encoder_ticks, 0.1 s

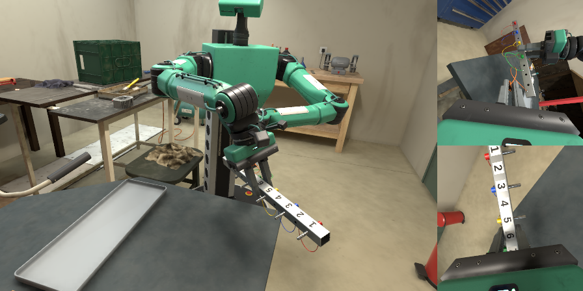R joints 92 27 -89 43 104 -76 7, 844 -266 161, 21 30 -93, 16 -95 -27, 25. L joints 74 3 -88 88 4 -57 131, 686 -213 142, 83 -47 -30, -10 -65 76, 9. Torso joints 574. Camera 1322 -560 501, -86 32 -40, 33 94 5
3099,2354,1038,2542,3226,1181,2133,25,2888,2087,1041,3054,2098,1401,3535,9,574

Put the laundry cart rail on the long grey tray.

3087,2376,1053,2554,3243,1183,2123,0,2863,2078,1075,3082,2061,1348,3606,0,574
